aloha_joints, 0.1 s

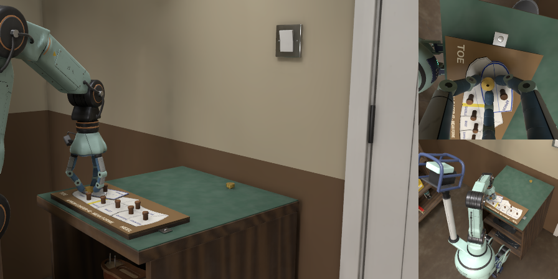R joints -25 -9 118 -7 58 49, 332 135 36, 0 0 -100, 94 -35 0, 29, tips 0 -23 147, 19 12 146, -18 13 146. Torso joints 51. Base. Camera -320 -1043 414, 67 72 -19, 73 -68 0
[-0.437, -0.149, 2.066, -0.123, 1.011, 0.853, 0.20, 0.000, -0.023, 0.147, 0.019, 0.012, 0.146, -0.018, 0.013, 0.146, 0.051, 0.000, 0.000, 0.000]

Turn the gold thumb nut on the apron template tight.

[-0.438, -0.149, 2.074, -0.125, 1.002, 0.620, 0.21, 0.000, -0.023, 0.147, 0.020, 0.012, 0.146, -0.020, 0.012, 0.146, 0.051, 0.000, 0.000, 0.000]
